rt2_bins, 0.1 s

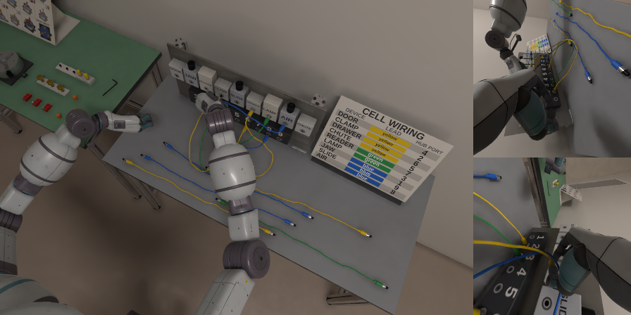R 995 146 212, 78 -4 -62, 6 100 1, 0, tips 24 44 134, 27 73 136, 8 56 78. L 814 400 159, 78 12 -61, -20 98 -7, 6, tips 24 -39 133, 27 -78 136, 9 -54 93. Base. Camera 365 -266 1279, 37 20 -91, 46 -89 0

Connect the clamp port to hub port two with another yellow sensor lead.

0 129 128 128 128 128 128 255 128 128 128 128 128 128 128 128 128 128 128 128 128 128 128 241 128 128 128 128 128 128 128 128 128 128 128 128
